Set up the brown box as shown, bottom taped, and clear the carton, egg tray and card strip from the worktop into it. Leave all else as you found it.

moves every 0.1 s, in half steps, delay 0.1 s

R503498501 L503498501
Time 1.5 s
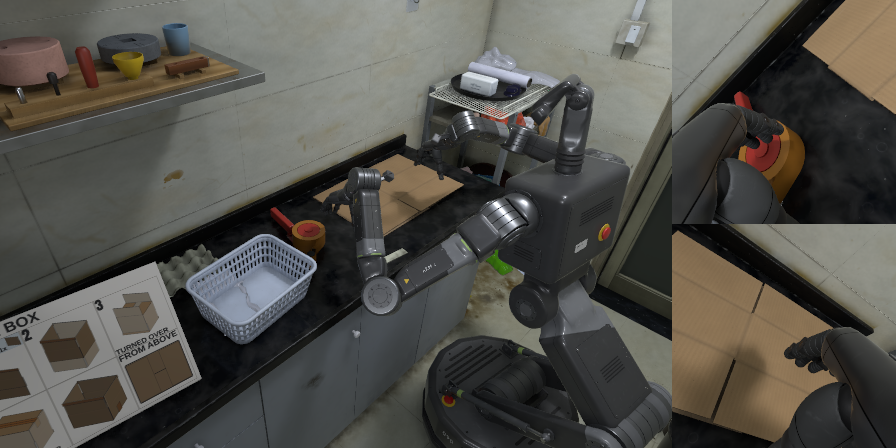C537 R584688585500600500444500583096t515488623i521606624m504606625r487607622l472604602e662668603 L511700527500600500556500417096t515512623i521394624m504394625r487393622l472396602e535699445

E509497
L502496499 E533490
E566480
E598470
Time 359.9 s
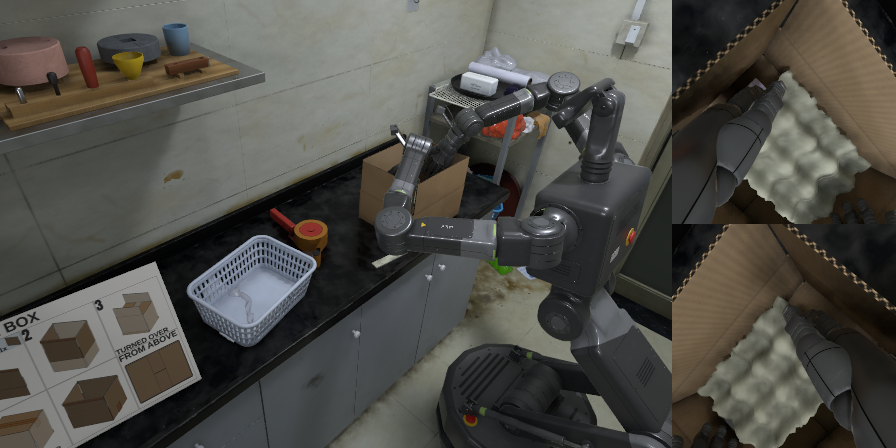C537 R576691585427554458516573566030t555604574i527643596m504654602r482645597l460623585e681624598 L566691575546554571567427513030t556396574i527357597m504347602r483355598l460377585e542669471

R501522499501500499500e489500497 L501522499
R503522497501500499500e489500497 L501520499499500501500
R500512497e490504499 L501514499
R501506499501500499500i500499501e494504500
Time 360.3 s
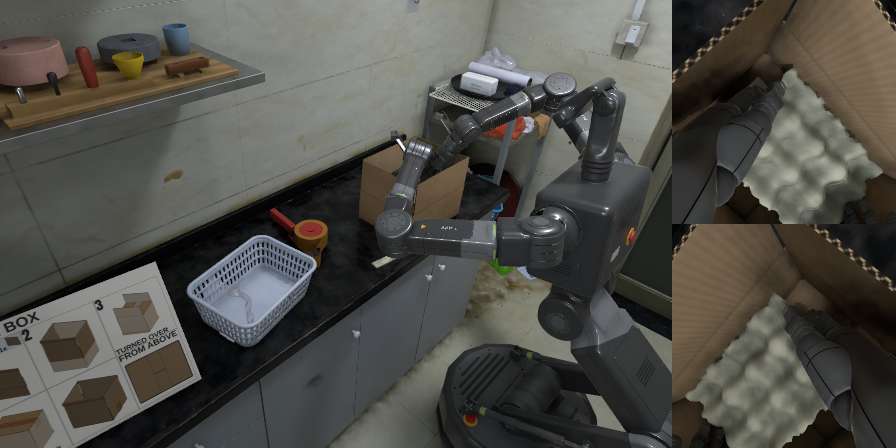C537 R576695584427555459517572567030t555604574i527644596m504654602r482645597l460623585e680624598 L565695575545555570567427513030t556396574i527357596m504347602r483355598l460377585e542670471

Re497502500 Li499500501
Ri499499502
Ri499499502
Ri499499501 Li499502502
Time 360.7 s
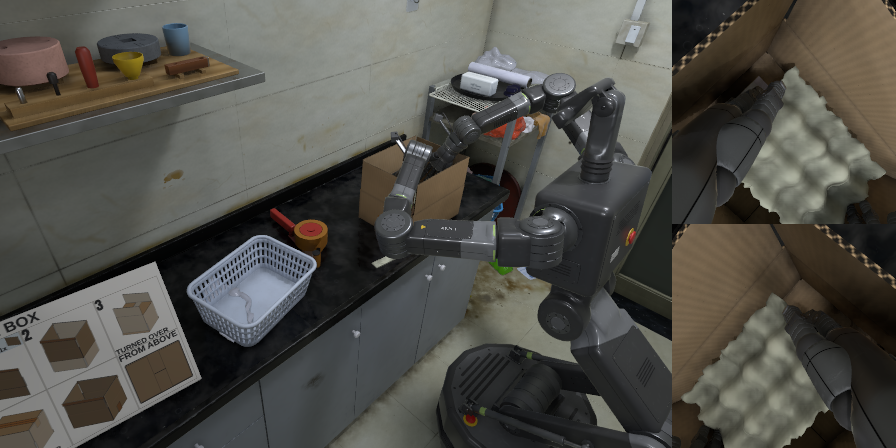C537 R576696585428556459517572567030t555604574i527644597m504654602r482645597l460623585e679625598 L566696575545555570567427514030t556396574i527356596m504347602r483355598l460377585e542671471

Ri500499501 Li499503503
R501496499
Li501500499
hold
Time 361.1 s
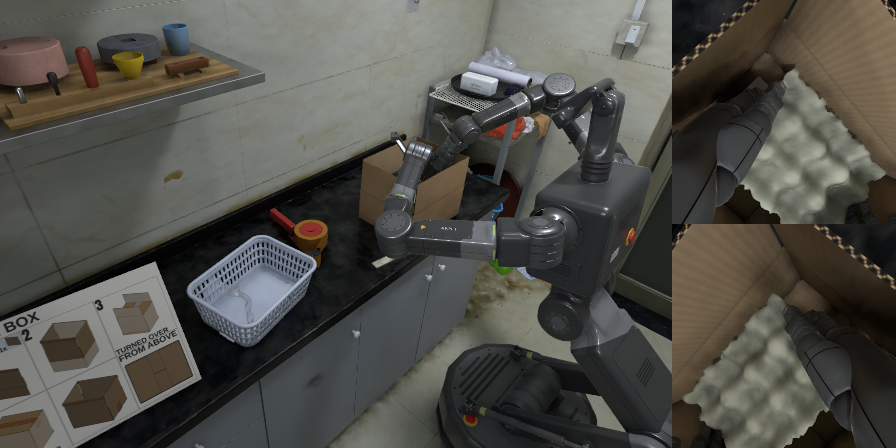C537 R576695585428556459517572567030t555604574i526644596m504654602r482645597l460623585e679625598 L566696575545555570567427514029t556396574i526357598m504347602r483355598l460377585e542671471

hold
Li501501501
Li501500500
R501504499507500493500 L503502500493500507500
R501508499515500484500 L503508500483500517500i500500501
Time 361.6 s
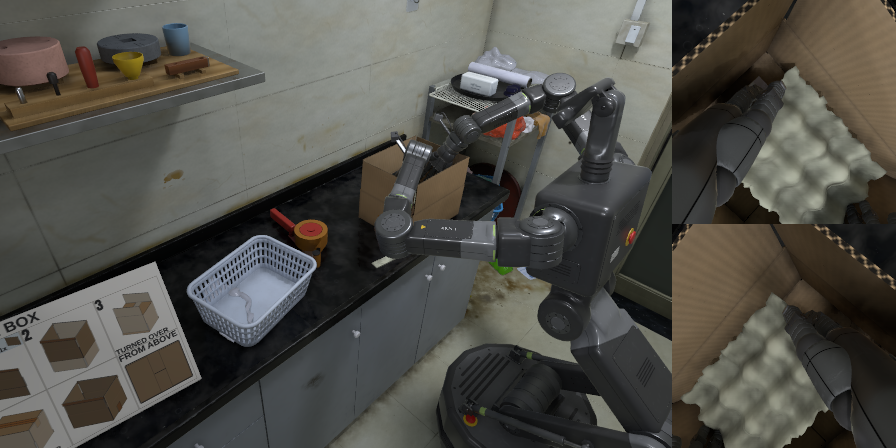C537 R576695585428556459517572567030t555604574i527643597m504654602r482645597l460623585e679625598 L566696575545555570567427514030t556396574i527356596m504347602r483355598l460377585e542671471

R499488499514500486500 L501488501488500516500
R500456500i500501499 L499456499
R503432500499500501500 L500432497500500500500e499462507
R506422500 L501422496503500497500
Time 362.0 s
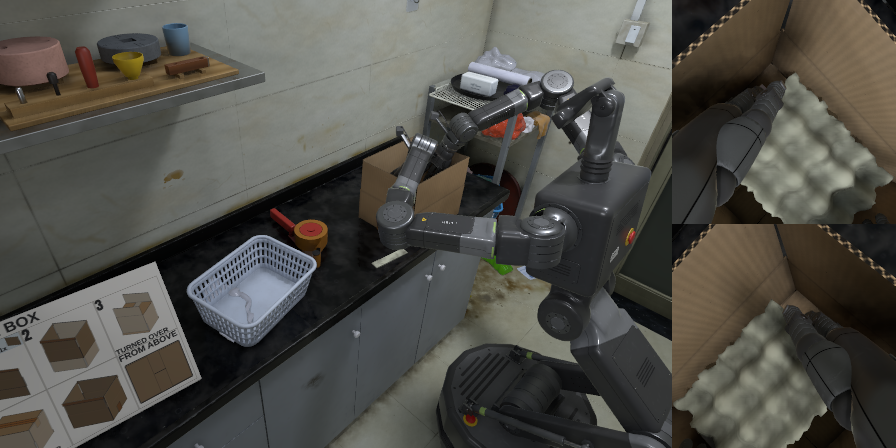C537 R576691585433564464523565573030t555604574i527643597m504654602r482645597l460623585e677620595 L565691575540564566573435519030t556396574i527356597m504347602r483355598l460377585e543664476

R506416500497500506500 L500416497504500496500
R504408501496500507500e524476492 L496408496506500494500
R504404504494500506500e522476491 L496404496506500494500
R504400501494500506500e520478491 L497398494506500494500
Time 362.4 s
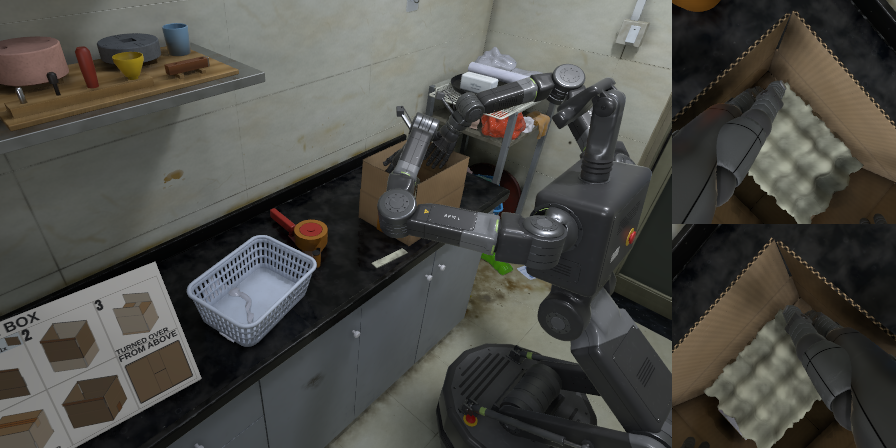C537 R576672585430561462520568571030t555604574i527644597m504654602r482645597l460623585e683614593 L565673574542561568571432517030t556396574i527356597m504347602r483355598l460377585e543655477

R506400503494500506500e518482493 L498398493506500494500
R506400503494500506500e514482491 L500400494506500494500
R504428501496498504500e507488493 L500430497504500496500
R501468499497498503500 L499468499
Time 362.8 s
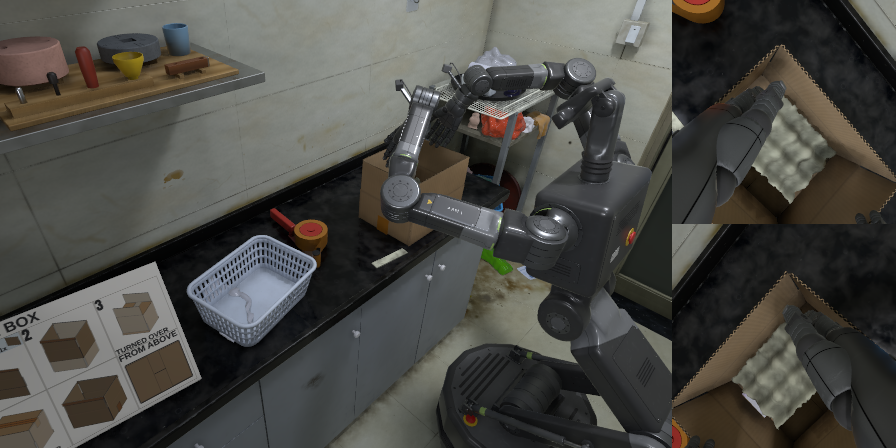C537 R577651586428556460517571568030t555604574i527644597m504654602r482645597l460623585e686610591 L564651573545556570568428514030t556396574i527356597m504347602r483355598l460377585e545646479

hold
R500498500
L501498496
R518494501500500503500 L494498469499508507500
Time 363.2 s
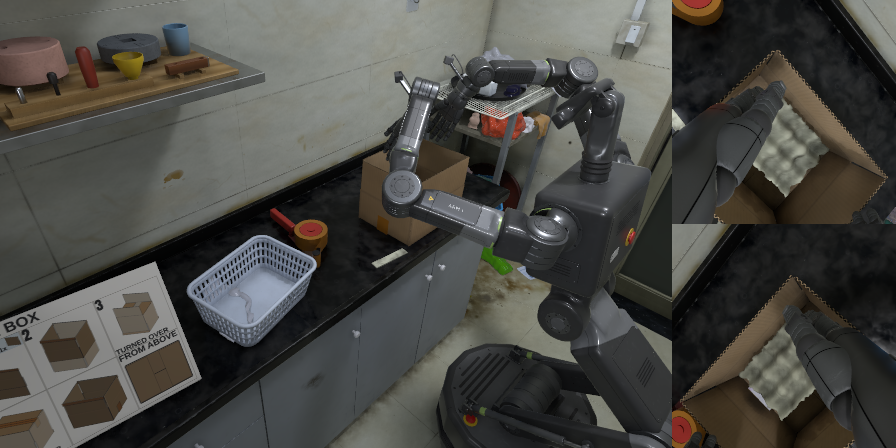C537 R577650586428555459517572567030t555604574i527644597m504654602r482645597l460623585e687611591 L564650574545556570568428514030t556396574i527356597m504347602r483355598l460377585e545646479

R540490508500500506500 L479500433496520516500
R553486512502500507500 L468500409493528521500
R554486513502500507500 L466502403493530524500e477502417
R553486515502500507500 L467502407495530523500
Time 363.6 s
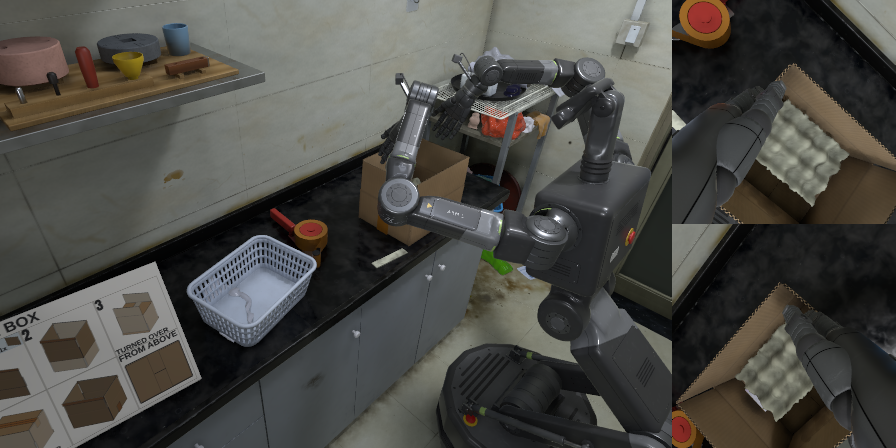C537 R585648588425553459514572568030t555604574i527644597m504654602r482645597l460623585e698612594 L559651559547563561577437505030t556396574i527356597m504347602r483355598l460377585e540647464

R553488515502500507500 L467502407492530523500
R554488513500498506500 L467502407492530523500
R555488514500498506500 L468502409492528523500
R553488515502500507500e555516500 L470508413492528523500
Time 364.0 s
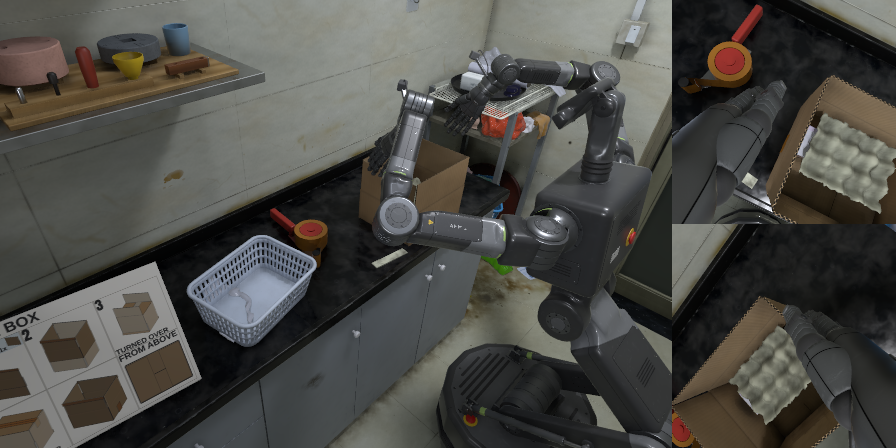C537 R595646591423549459510573568030t555604574i527644597m504654602r482645597l460623585e707615595 L553652541548573549586449492030t556396574i527356597m504347602r483355598l460377585e538648451

R550490512502500507500e552516498 L476516421492530523500
R544494509500500506500 L482532441492530523500
R537500508500498503500 L491550463493528521500
R531502508500498503500 L498566482493528521500
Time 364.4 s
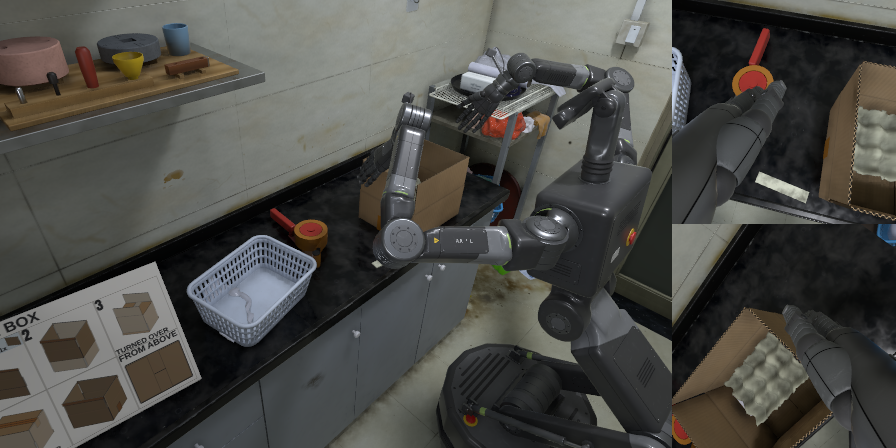C537 R606644594421546460507573569030t555604574i527644597m504654602r482645597l460623585e719619595 L547656524543583535590464475030t556396574i527356597m504347602r483355598l460377585e538651436

R530502504501500504500 L504578493493530524500
R528502502501500504500 L507582498493530524500
R527504501500500503500 L507584498493528521500e505522477
R528506502500500503500 L507586498493528521500
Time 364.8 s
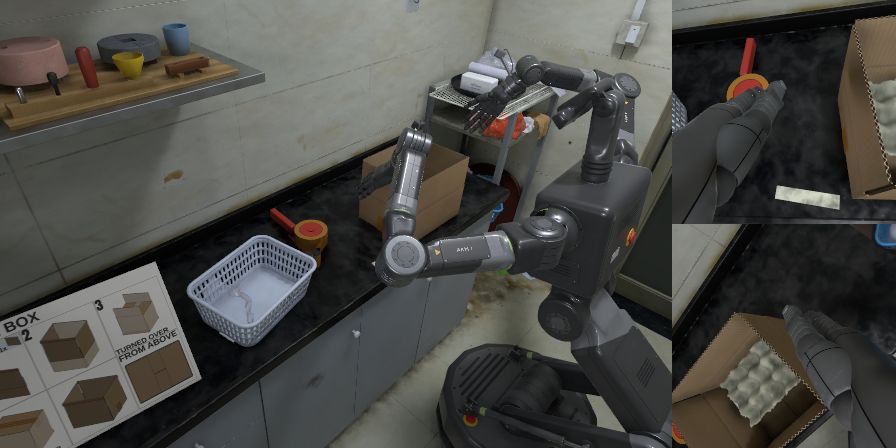C537 R612645596420543459504572569030t555604574i527644597m504654602r482645597l460623585e727625595 L547675521533592520586479455030t556396574i527356597m504347602r483355598l460377585e540659428

R528506502500500503500 L507584498493528524500
R527504501500500503500 L508584500493528524500
R526504502501500504500 L508584500495528523500
R526504502 L507584498495528523500
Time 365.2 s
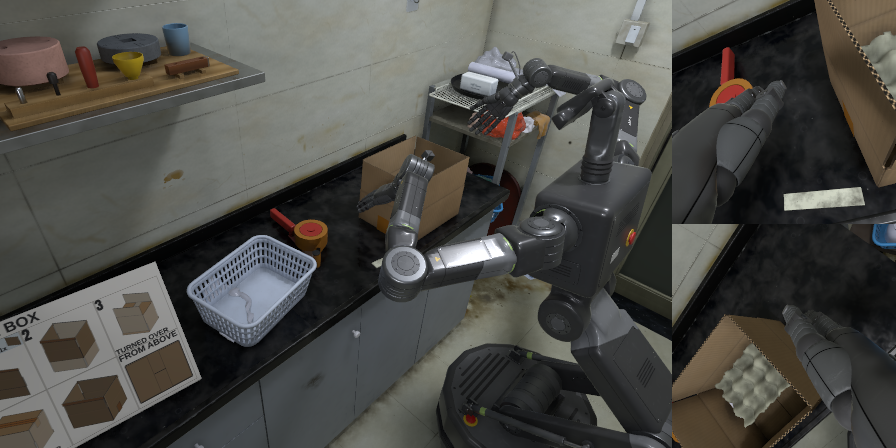C537 R618646597419542460503572569030t555604574i527644597m504654602r482645597l460623585e733630594 L548694521520598509578490438030t556396574i527356597m504347602r483355598l460377585e541665425

R527506501500500503500 L507584498495528523500
R528506502500500503500 L507586498495528523500
R527504504500498503500 L508584497495528523500
R518502501 L508560497496520516500e504514499
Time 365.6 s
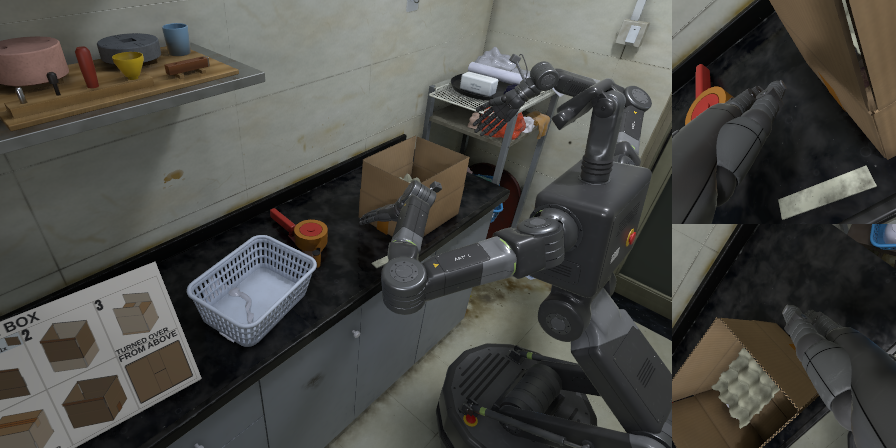C537 R624648598418540460501572569030t555604574i527644597m504654602r482645597l460623585e739635593 L548713520504600502563499423030t556396574i527356597m504347602r483355598l460377585e542671423

R508500497501500501500 L504524499499508507500
hold
L501498499500500500500
hold
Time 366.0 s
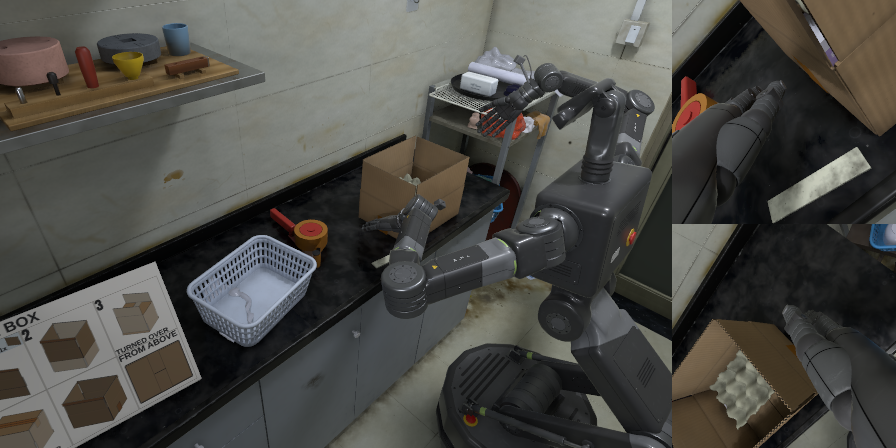C537 R625648598417539460500572570030t555604574i527644597m504654602r482645597l460623585e740635593 L549719520499600500558501419030t556396574i527356597m504347602r483355598l460377585e542671423

Lt505503502i498503503m500503503
Lt521524515i495512512m499526518r500513511l500501501
R501498499 Lt519553534i491521519m499579518r503558523l504530518
Lt492580545i491530521m501600480r506594497l513570510
Lt447590535i494527515m503575452r507584456l517578478
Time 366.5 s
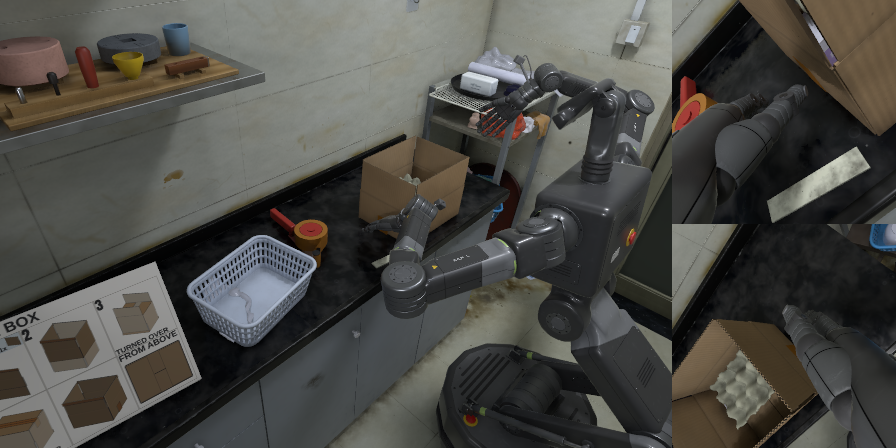C537 R625648598417539460500572570030t555604574i527644597m504654602r482645597l460623585e740635593 L549719520499600500558501419028t577431598i520372612m503404625r485394619l463395599e542671423

Lt443565517i497517508r504543448l512550460
Lt464536501l508514466
Lt489514497m500501495
Lt493505498r500500498l501500495
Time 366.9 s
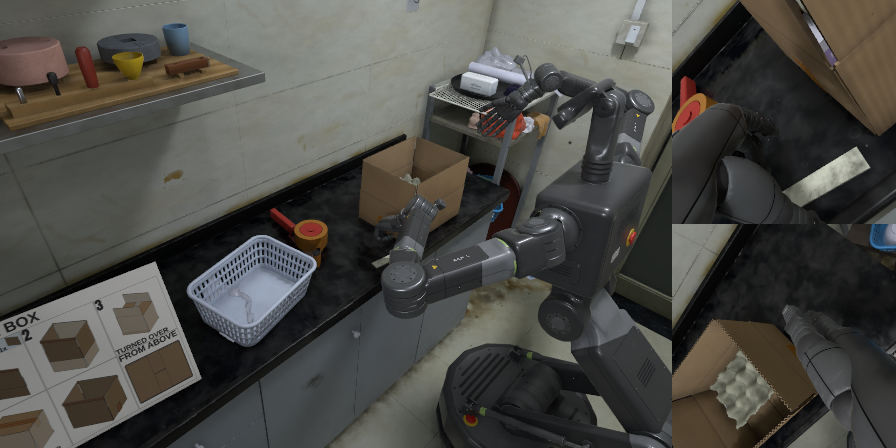C537 R625648598417539460500572570030t555604574i527644597m504654602r482645597l460623585e740635593 L549719520499600500558501419069t521510624i515394624m506456575r490459568l478461563e542671423

Ll501500498
hold
hold
hold
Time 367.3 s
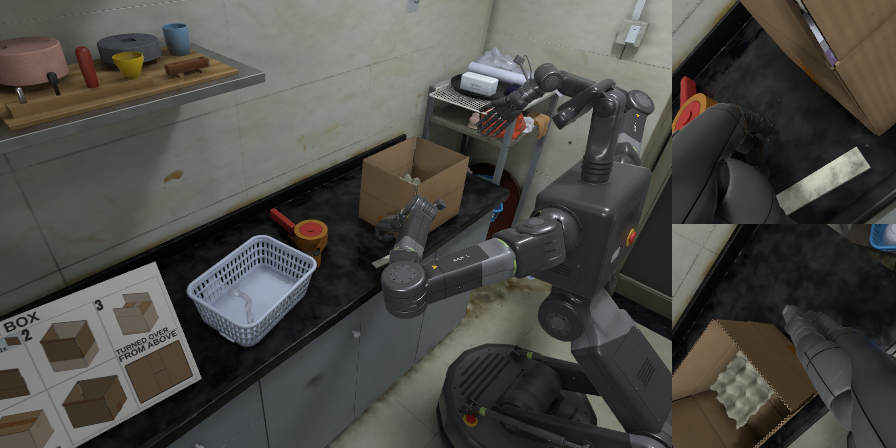C537 R625648598417539460500572570030t555604574i527644597m504654602r482645597l460623585e740635593 L549719520499600500558501419072t515512623i515394624m506457574r490459567l479461560e542671423

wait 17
Lt500498501i500503501
L500504497t500494502i500506502
L500512497t500492502i500508502
L500516500t500493501i500508501
L500516500t500493500i500507500
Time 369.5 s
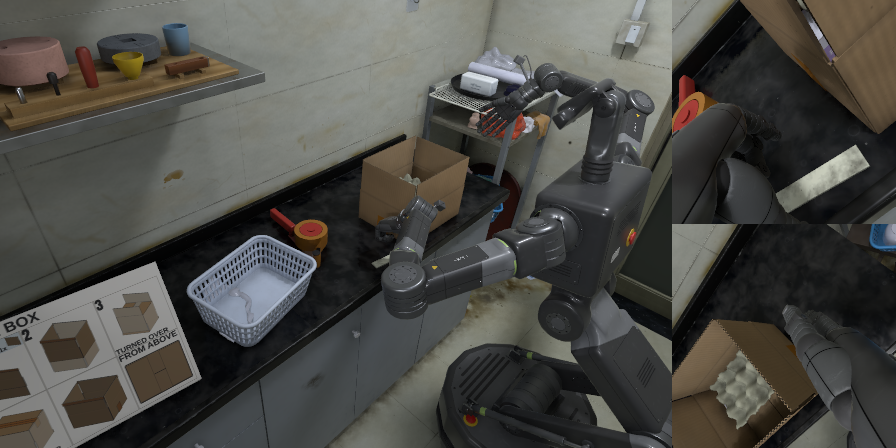C537 R625648598417539460500572570030t555604574i527644597m504654602r482645597l460623585e740635593 L549721520499600500558501419061t515506625i515402626m506457574r490459567l479461560e543672423

L501516499t500492499i500510494
L500514497t500490495i500511490
L501514499t500489488i500511484
L501516499t501488483i500505490
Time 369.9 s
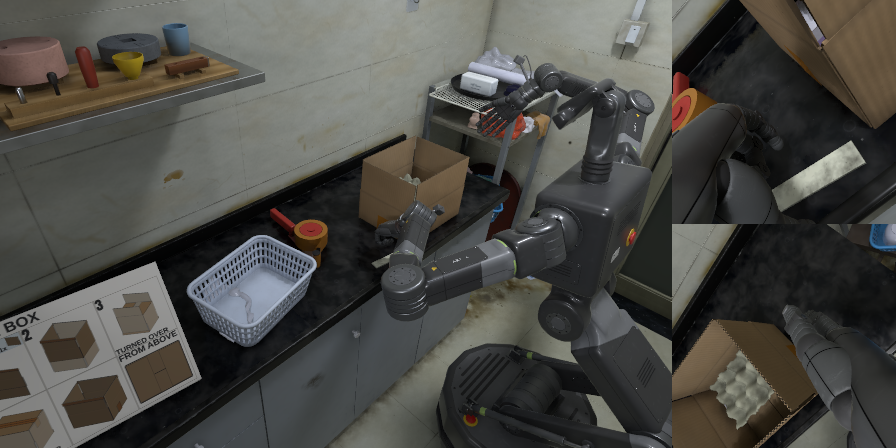C537 R625648598417539460500572570030t555604574i527644597m504654602r482645597l460623585e740635593 L548725520499600500558501419042t515494622i516416618m506457574r490459567l479461560e543674423

L501516499t501490487i501507493
L500514497
Lt500497498
L501502499t500497499i500503499
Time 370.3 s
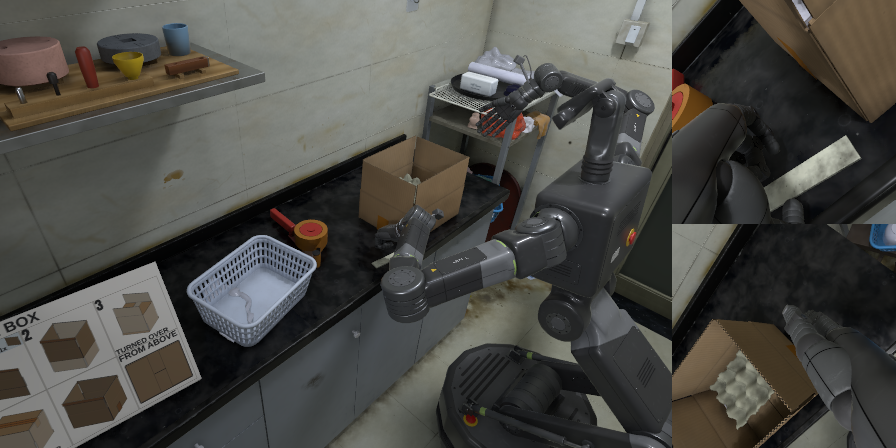C537 R625648598417539460500572570030t555604574i527644597m504654602r482645597l460623585e740635593 L549728520499600500558501419026t516482607i516425608m506457574r490459567l479461560e543675423

Li500503499r500500499l500500499
L501498499t500499500i500502500
L500498500t500498499i500503499
L500508500t500499500i500499500
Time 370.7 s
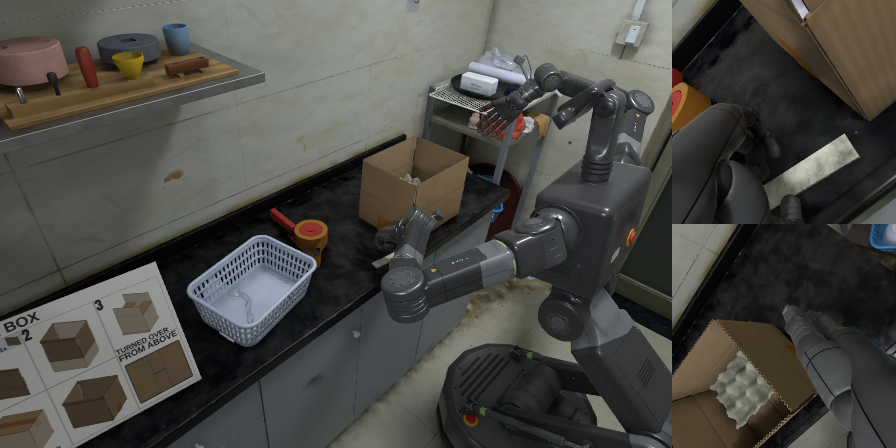C537 R625648598417539460500572570030t555604574i527644597m504654602r482645597l460623585e740635593 L549728520499600500558501419023t516480606i517427608m506457574r490459566l479461559e543675423

L500518500i500499500
L500522500
L500518500
L500514500
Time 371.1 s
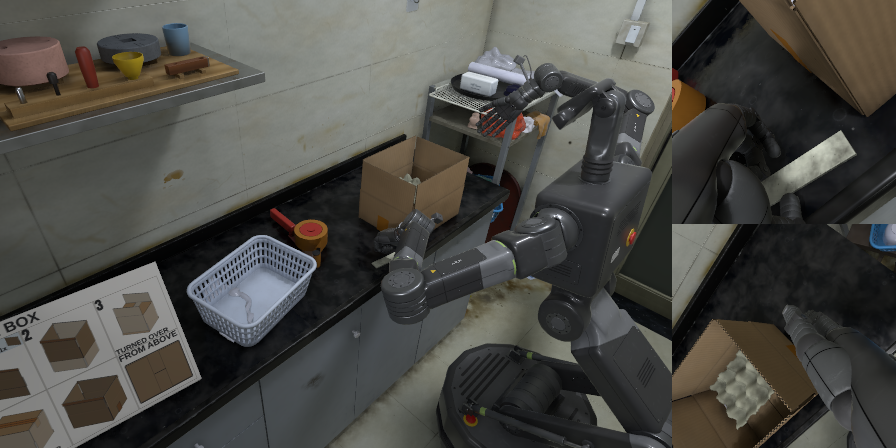C537 R625648598417539460500572570030t555604574i527644597m504654602r482645597l460623585e740635593 L549732520499600500558501419022t516479606i517427607m506457574r490459566l479461559e543676423

L500512500
hold
L501500499
hold
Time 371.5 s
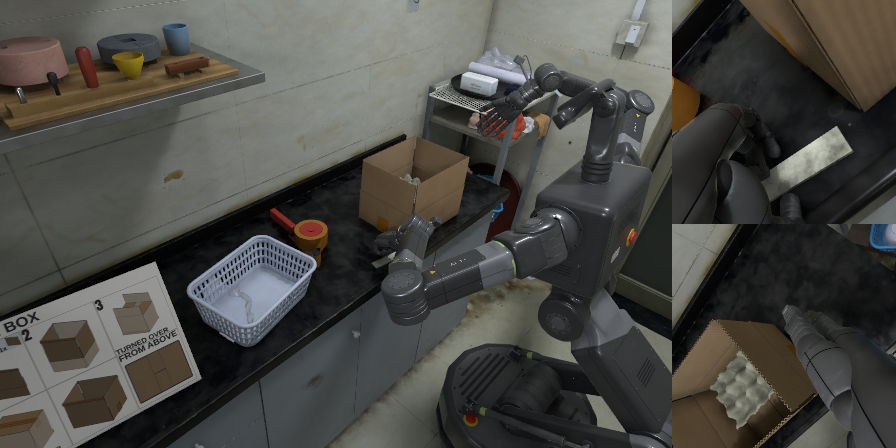C537 R625648598417539460500572570030t555604574i527644597m504654602r482645597l460623585e740635593 L548734521499600500558501419022t516479606i517427607m506457574r490459566l479461559e544678424

hold
Lt501495500i501505500
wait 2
Li500504501
Lt500499500i500504500
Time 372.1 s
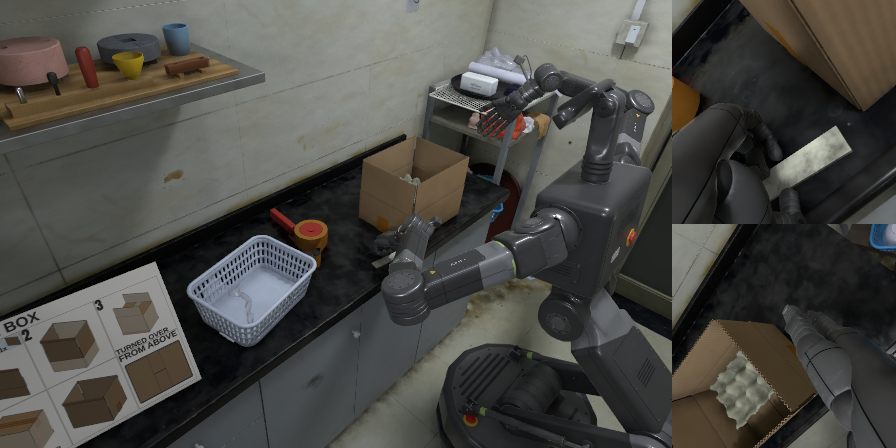C537 R625648598417539460500572570030t555604574i527644597m504654602r482645597l460623585e740635593 L548734521499600500558501419015t517475606i518432607m506457574r490459566l479461559e544678424

Lt500498500i500505500
Lt500497500i500505500
Lt500496500i500502500
L500498497t500499499
L500492497t501497498i501503498m500500497r500500497l500499498
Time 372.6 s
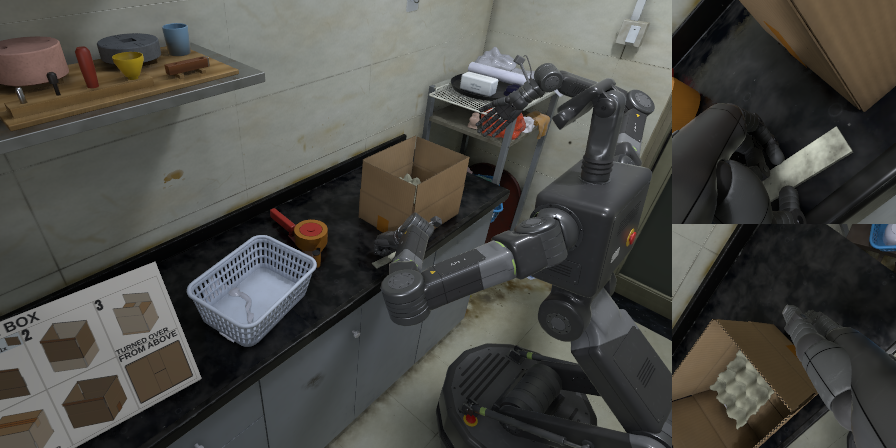C537 R625648598417539460500572570030t555604574i527644597m504654602r482645597l460623585e740635593 L548734521499600500558501419011t517472607i517435608m506457574r490459566l479461559e544677424

L500484500i501504498l501500497
L500480500i501505498m500500497r500500497l501500497
L501480499t500497499m500500497r500500497l501500498
L501478499t499497499m500500497l500500498
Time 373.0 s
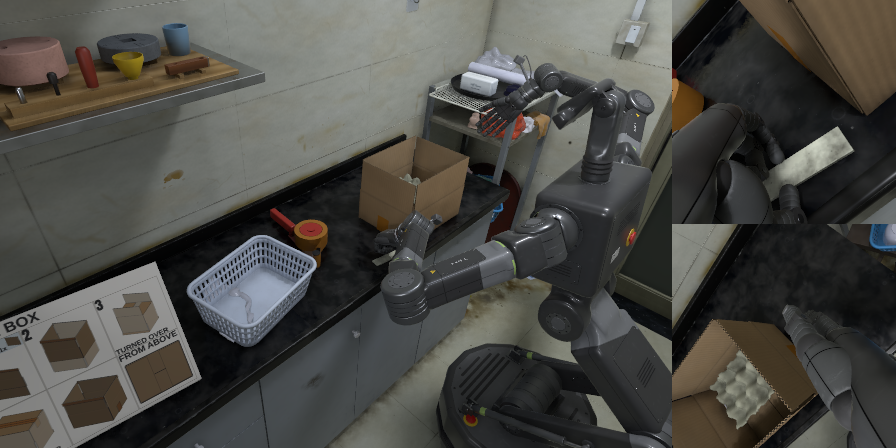C537 R625648598417539460500572570030t555604574i527644597m504654602r482645597l460623585e740635593 L548732520499600500558501419011t518472606i518435608m506457571r490460562l479461556e543676423

L500478500m500500497r500500497l500500498
L500480500m500500497l500499498
L501482499
L500488497m500499498r499499498l500499499
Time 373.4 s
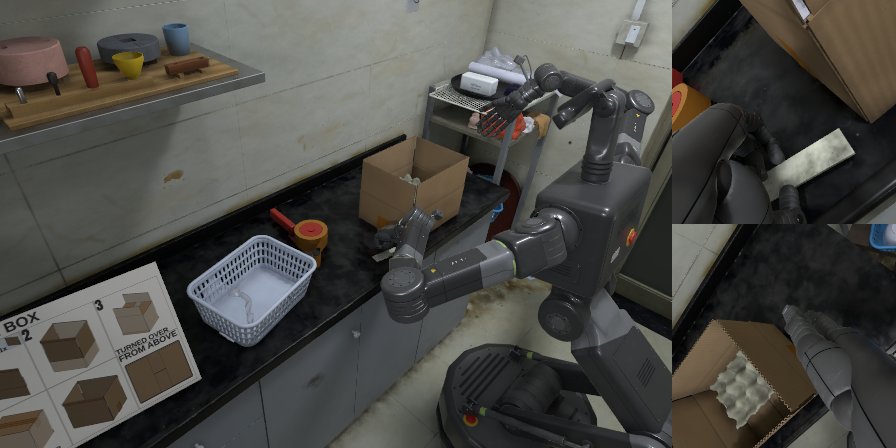C537 R625648598417539460500572570030t555604574i527644597m504654602r482645597l460623585e740635593 L548728521499600500558501419011t517472607i518436608m506457567r491460559l479460554e543675423

L500494497
hold
hold
L496472496
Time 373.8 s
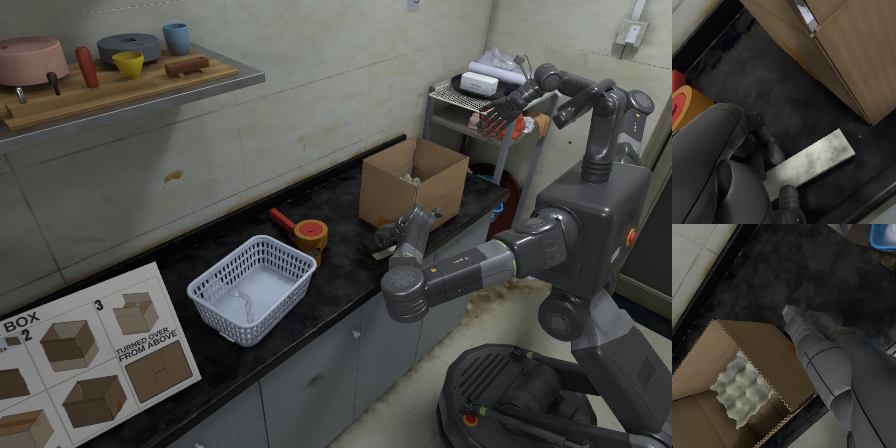C537 R625648598417539460500572570030t555604574i527644597m504654602r482645597l460623585e740635593 L548727520499600500558501419011t517472607i518436608m506456565r490459558l478459553e543675423

L493444493
L491426495e496466496
L491422497e494466503
L492410503e493470510
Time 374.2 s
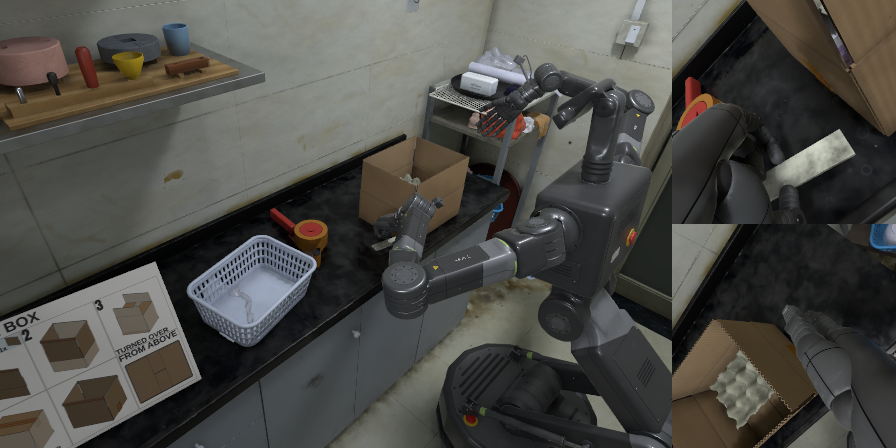C537 R625648598417539460500572570030t555604574i527644597m504654602r482645597l460623585e740635593 L546713520499600500558501419011t517472607i518436608m506456565r490459558l478459553e542669422

L493404507e490468516
L493398510
L492394511
L493392513
